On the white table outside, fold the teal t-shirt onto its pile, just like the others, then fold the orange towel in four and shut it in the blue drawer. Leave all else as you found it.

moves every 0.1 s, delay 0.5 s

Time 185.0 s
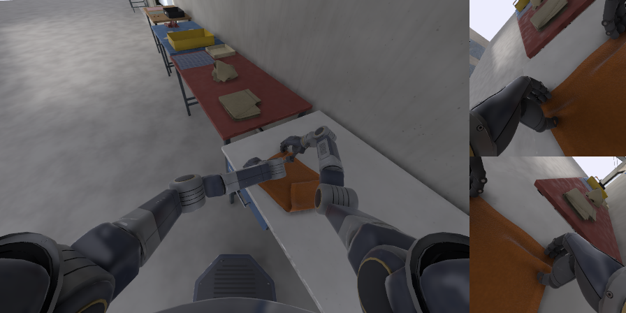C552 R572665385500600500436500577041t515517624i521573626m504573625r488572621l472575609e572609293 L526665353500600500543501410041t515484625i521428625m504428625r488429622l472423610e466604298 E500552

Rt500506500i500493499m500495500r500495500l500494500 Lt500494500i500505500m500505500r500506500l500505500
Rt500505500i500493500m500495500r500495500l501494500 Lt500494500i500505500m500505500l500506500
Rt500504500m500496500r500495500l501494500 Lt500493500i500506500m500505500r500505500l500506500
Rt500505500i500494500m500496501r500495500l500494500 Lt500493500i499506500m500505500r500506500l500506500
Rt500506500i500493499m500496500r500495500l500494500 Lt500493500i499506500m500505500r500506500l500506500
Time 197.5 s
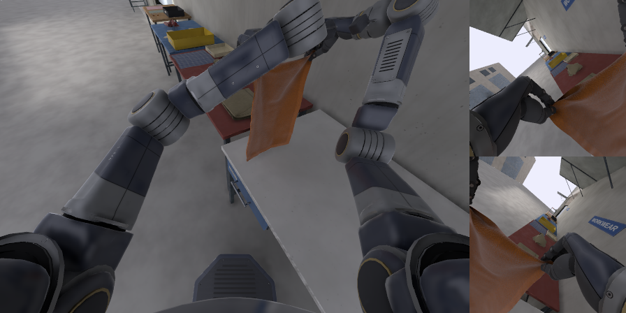C552 R564550398477590537452457576000t515537624i522551626m502549625r488547622l472549610e577571310 L514550374486590542529544415002t518463625i522446627m509447627r487453622l473451610e460552314 E500552

R491510513 L491510513499499500500e494503502
R491509513499499499500 L491509513
R491509512 L492509511499499499500
R491509512 L492510511
R492508512500500499500 L492508511
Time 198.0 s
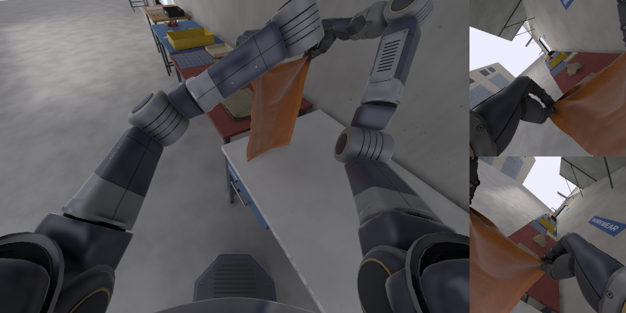C552 R563551400476590536451457576000t515537624i522551626m502549625r488547622l472549610e576571310 L513551376486590541529543414002t518463625i522446627m509447627r487453622l473451609e460552315 E500552

R492509511499500499500 L492508510500500500500
R495509504 L495510504
R499509496 L499511497
R502511493 L502511493
R503511492 L503510492
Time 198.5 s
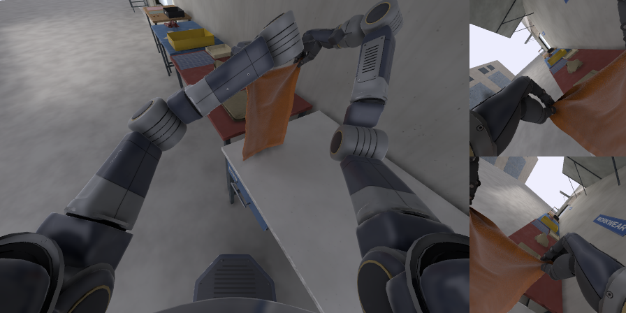C552 R559559408477591534450459576000t515537624i522551626m502549625r488547622l472549610e573570311 L509560383486591539530541414002t518464625i522446627m509447627r487453622l473451609e457557315 E500552

R504508488 L504508489499500499500
R506504485499499499500 L506505485
R507503483 L507503483498500500500
R507503483498500499500 L507503483498500500500
R507503483 L507503483e505499500
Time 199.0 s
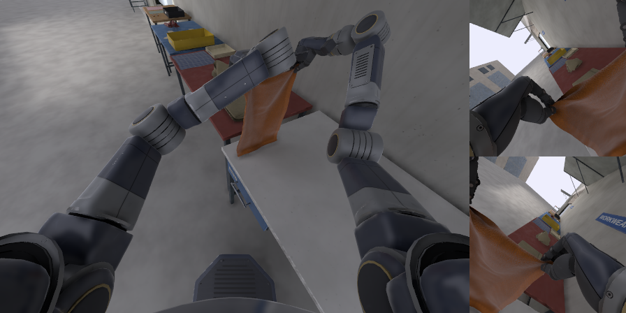C552 R558565409477591534450459576000t515537624i522551626m502549625r488547622l472549610e572572311 L509566384486591538530541414002t518464625i522446627m509447627r487453622l473451609e456561315 E500552

R506503483499500499500 L507503483499499499500
R506503483499500499500 L507503483498500499500
R507503483498500499500 L507504483498500499500
R507503483 L507504483
R507503483499499499500 L507503483499500500500
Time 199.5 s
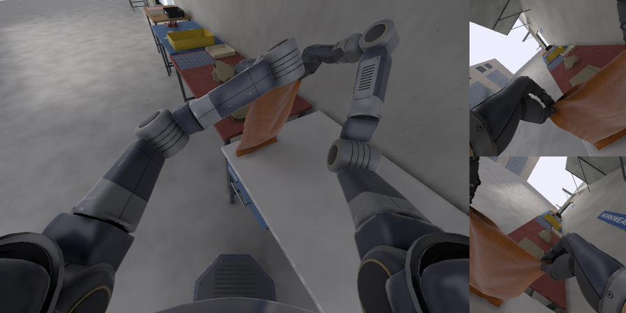C552 R562568401478592532449462577000t515537624i522551626m502549625r488547622l472549610e575579309 L513569376487592536531538413002t518464625i522446627m509447627r487453622l473451609e458563315 E500552

R507503483498500499500 L507503484498500500500
R507504483498500499500 L507504484498500499500
R506509484 L506508483498501499500
R506512485499500499500 L506512484
R503508490 L503508490499501500500
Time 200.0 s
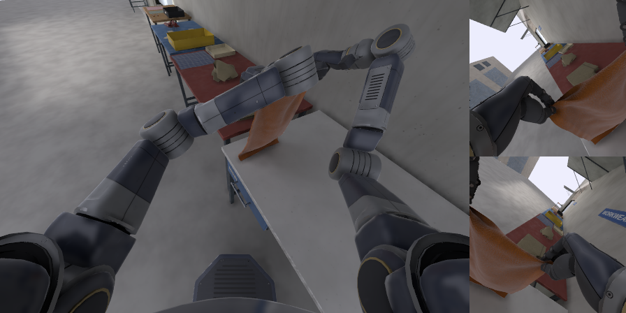C552 R567570392480593530449464578000t515537624i522551626m502549625r488547622l472549610e577585306 L517571367488593534531536412002t518464625i522446627m509447627r487453622l473451610e460563314 E500552

R500501496499500499500 L500502497
hold
hold
R502506493499500499500 L502506492499501499500
R506513486 L506513485
